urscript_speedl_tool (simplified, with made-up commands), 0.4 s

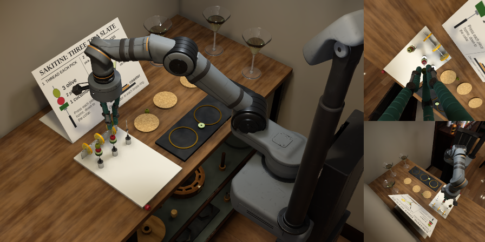R -223 1190 1120, 1 100 0, -78 1 62, 16. Camera 1369, 1 73 69, 100 -1 0

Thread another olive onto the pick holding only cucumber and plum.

speedl(in_tool([0.006, 0.001, 0.030, 0.01, 0.00, 0.00]), a=5)
rq_move(233)
